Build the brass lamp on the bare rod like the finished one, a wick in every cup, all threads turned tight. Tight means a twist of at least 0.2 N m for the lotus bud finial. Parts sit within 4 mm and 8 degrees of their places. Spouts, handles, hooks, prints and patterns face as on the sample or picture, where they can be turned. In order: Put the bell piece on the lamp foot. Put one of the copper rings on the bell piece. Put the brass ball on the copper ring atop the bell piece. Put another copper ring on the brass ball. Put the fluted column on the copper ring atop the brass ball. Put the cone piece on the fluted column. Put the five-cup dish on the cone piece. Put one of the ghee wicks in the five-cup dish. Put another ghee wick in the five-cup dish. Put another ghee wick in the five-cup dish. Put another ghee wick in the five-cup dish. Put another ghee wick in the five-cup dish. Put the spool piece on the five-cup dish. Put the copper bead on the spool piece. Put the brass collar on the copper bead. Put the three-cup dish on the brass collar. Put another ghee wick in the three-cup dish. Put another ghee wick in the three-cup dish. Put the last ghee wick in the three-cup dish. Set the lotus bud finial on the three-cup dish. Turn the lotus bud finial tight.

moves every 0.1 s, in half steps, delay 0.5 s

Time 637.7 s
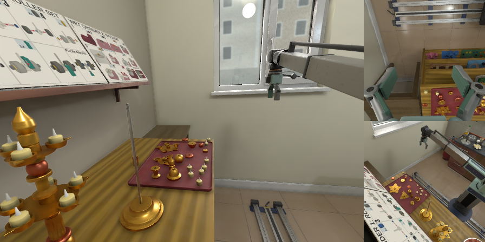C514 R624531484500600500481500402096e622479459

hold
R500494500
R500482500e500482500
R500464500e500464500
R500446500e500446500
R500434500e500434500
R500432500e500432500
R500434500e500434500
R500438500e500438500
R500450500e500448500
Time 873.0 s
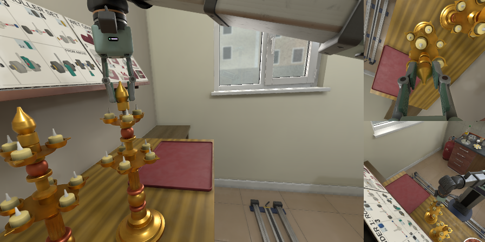C514 R462503345500600500406500467028e482455333

hold
R502498500
hold
hold
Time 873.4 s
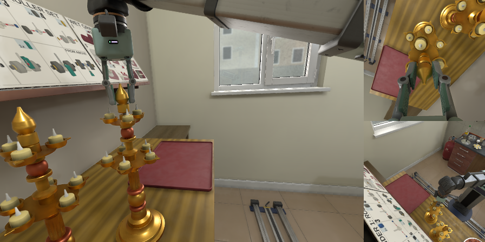C514 R462504345500600500406500467028e482455333

R502498500500540500507
R502498500500582500500
R502498500500614500500
R502498500500626500500
R502498500500630500500
R502498500500632500500
R502498500500632500500
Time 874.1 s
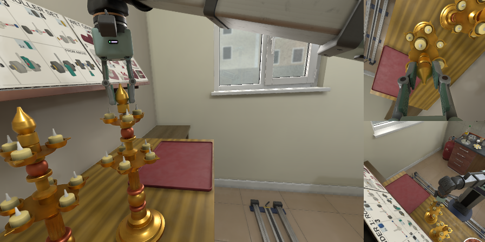C514 R462504345500600500403500476028e482455333

R500498500500632500500
R500498500500632500500
R500498500502632500500
R500498500502632500500
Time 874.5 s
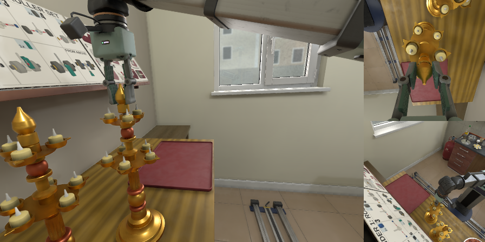C514 R462504345500600500410500543028e482455333

R500498500502626500500
R500498500502592500500
hold
hold
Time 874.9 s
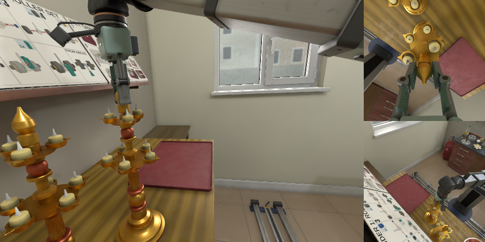C514 R462504345500600500462500593028e482455333

hold
hold
hold
R500500502500456500510
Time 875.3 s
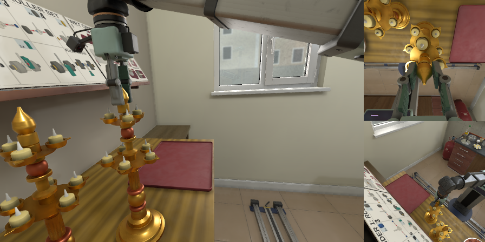C514 R462504345500600500524500597029e482455333

R500500502500408500508
R500500500500372500500
R500500500500356500500
R500500498498352500500
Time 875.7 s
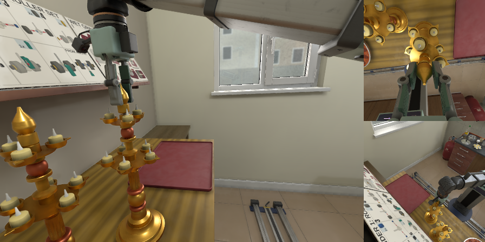C514 R462504345500600500529500596028e482455333

R500500500498350500500
R500500500498352500500
R500500500500352500500
R500500500500350500500
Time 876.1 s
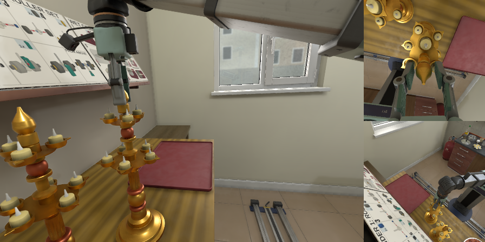C514 R462504345500600500471500596037e482455333

R500500500500350500500
R500500500500350500500
R500500500500350500500
R500500500500350500500
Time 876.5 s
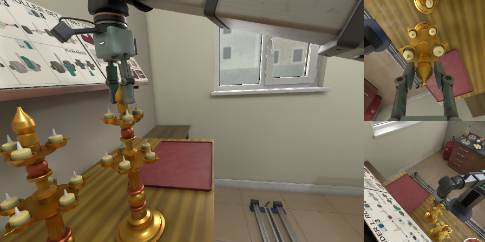C514 R462504345500600500410500544037e482455333

R500500500500350500500
R500500500500352500500
R500500500500352500500
R500500500500350498500
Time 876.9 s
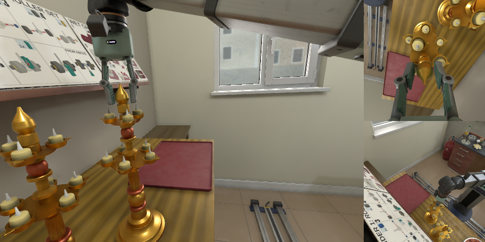C514 R462504345500600500407500463037e482455333

R500500500500350498500
R500500500500350498500
R500500500498350500500
R500500500498350500500
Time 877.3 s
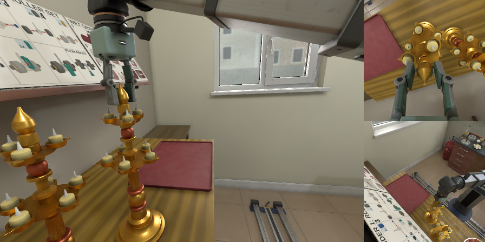C514 R462504345500600500465500406037e482455333

R500500500498350500500
R500500500500352500500
R500500500500352500500
R500500500500352500500
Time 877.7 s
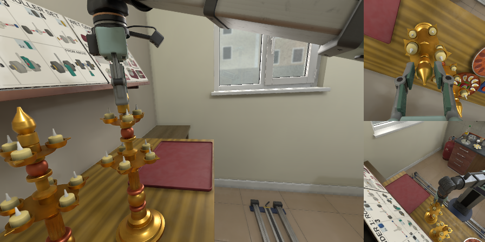C514 R462504345500600500546500411037e482455333

R500500500500350500500
R500500500498350500500
R500500500498358500500
R500500500498396500500
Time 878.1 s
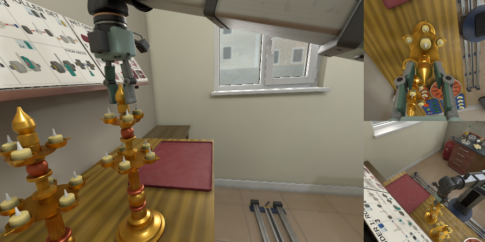C514 R462504345500600500596500474037e482455333

hold
R500500500500476500500
hold
hold
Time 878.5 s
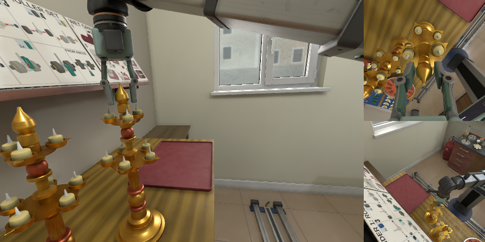C514 R462504345500600500585500553037e482455333

hold
hold
R500500500500546500488
R500500500500592500500
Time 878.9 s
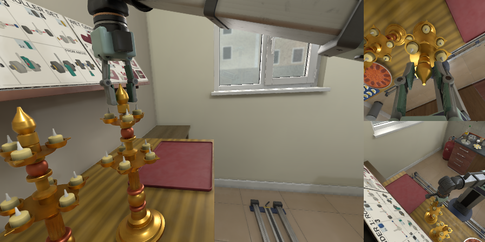C514 R462504345500600500568500573037e482455333

R500500500502630500500
R500500500502644500500
R502500500502648500500
R502500500500650500500
R502500500500650500500
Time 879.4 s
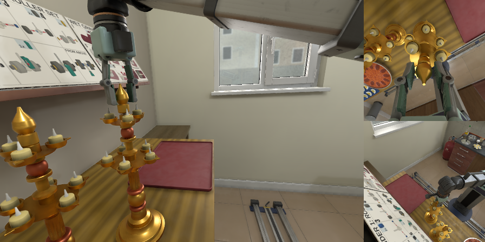C514 R462504345500600500576500565037e482455333

R502500500500650500500
R502500500500650500500
R502500500502650500500
R502500500502650500500
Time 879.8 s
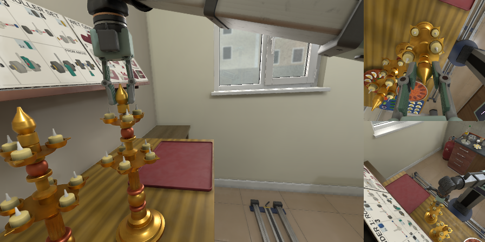C514 R462504345500600500600500492028e482455333

R502500500502648500500
R502500500500648500500
R502500500500650500500
R502500500502650500500
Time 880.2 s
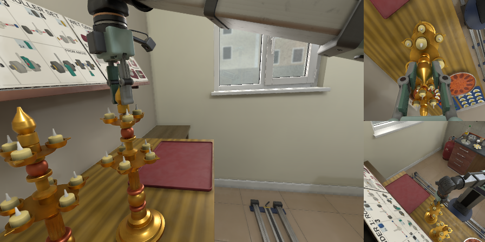C514 R462504345500600500561500421028e482455333

R502500500502650500500
R502500500502650500500
R502500501500650500500
R502500501500650498500
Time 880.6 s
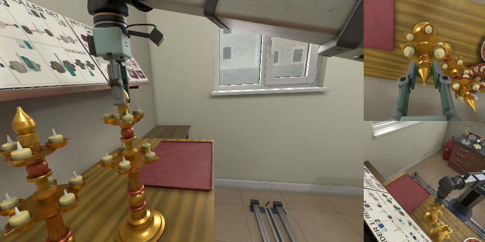C514 R462504345500600500483500401028e482455333

R502500500500650498500
R502500500500650498500
R502500500501650498500
R502500500501650498500
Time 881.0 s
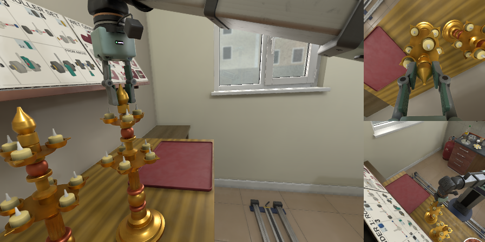C514 R462504345500600500416500446028e482455333

R502500501501650498500
R502500501500650500500
R502500501500650500500
R502500500500650500500
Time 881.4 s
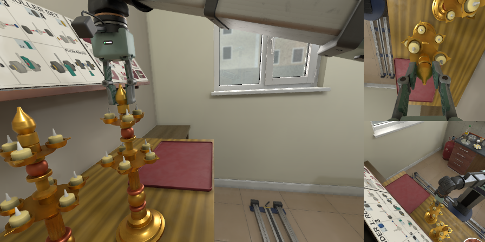C514 R462504345500600500403500526028e482455333

R502500500500642500500
R502500500500602500500
R502500500500558500500
hold
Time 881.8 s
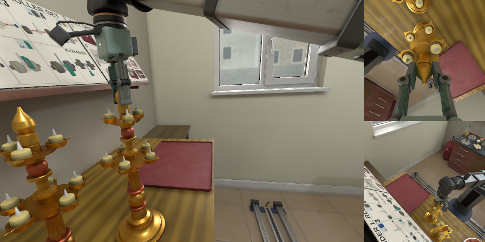C514 R462504345500600500454500589028e482455333

hold
hold
hold
R502500500500454500510
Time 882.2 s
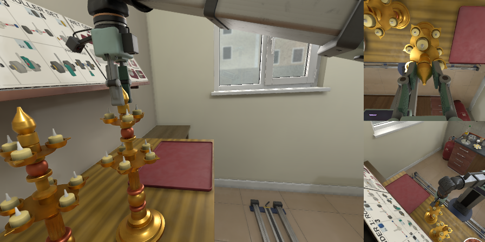C514 R462504345500600500523500597028e482455333

R502500500500408500508
R502500500500370500500
R500500500500354500500
R498500500500350500500
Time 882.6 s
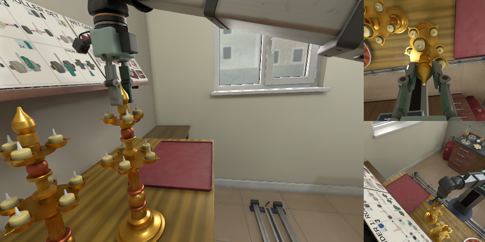C514 R462504345500600500529500596028e482455333

R498500500500350500500
R500500500500350500500
R500500500500350500500
R500500500500350500500
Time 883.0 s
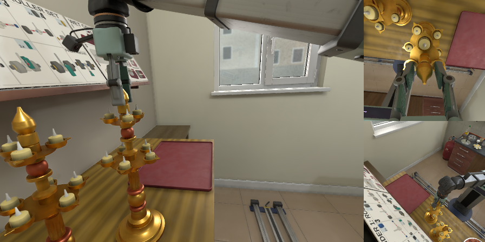C514 R462504345500600500482500598037e482456333

R500500500500352500500
R500500500500352498500
R500500500500350498500
R500500500498350499500
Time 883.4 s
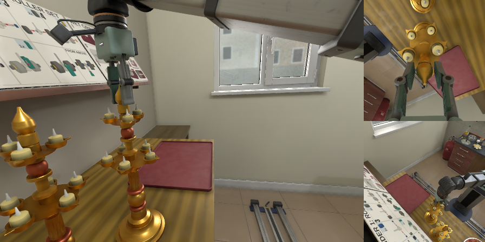C514 R462504345500600500415500552036e482456333

R500500502498350500500
R500500502498350500500
R500500500500350500500
R500500500500350500500
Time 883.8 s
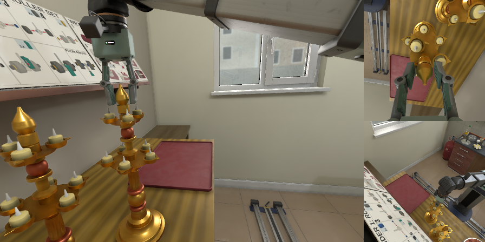C514 R462504345500600500404500473036e482456333

R500500500500350500500
R500500500500352500500
R500500500500352500500
R500500500500350500500
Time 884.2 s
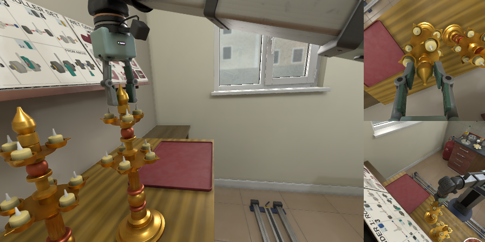C514 R462504345500600500456500410036e482456333

R500500500498350500500
R500500500498350500500
R500500500500350500500
R500500500500350500500
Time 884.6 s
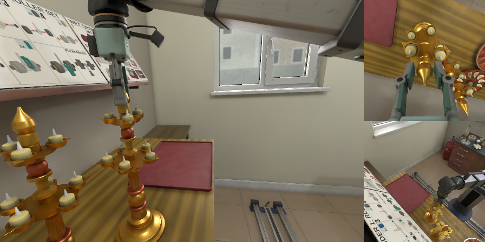C514 R462504345500600500536500407036e482456333

R500500500500350500500
R500500500500350500500
R500500500500358500500
R500500500500396500500
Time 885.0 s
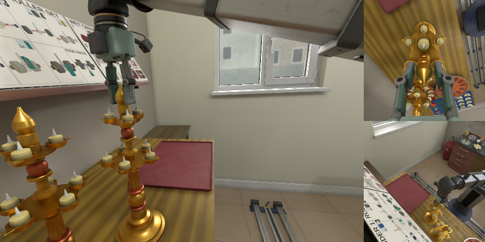C514 R462504345500600500593500464036e482456333

hold
hold
hold
hold
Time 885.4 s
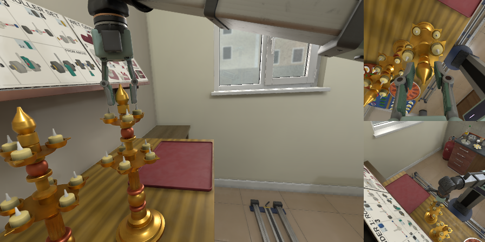C514 R462504345500600500589500545036e482456333

hold
R500500500500546500488
R500500500500592500500
R500500500500630500500
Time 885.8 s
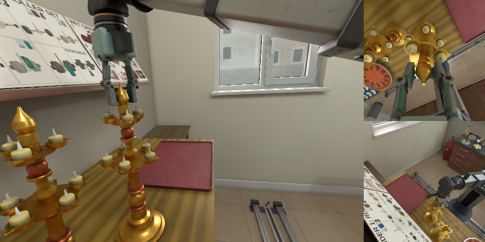C514 R462504345500600500568500573036e482456333

R500500500500644500500
R500500500500648500500
R500500500500648500500
R500500500502648500500
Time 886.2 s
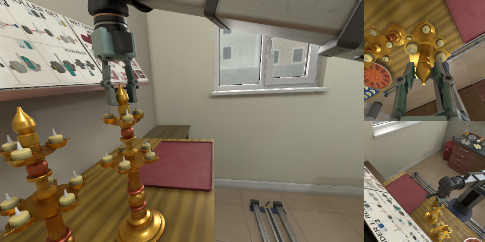C514 R462504345500600500576500565036e482456333

R502500501502644500500
R502500501500620500500
R502500501500590500500
R502500501500566500500
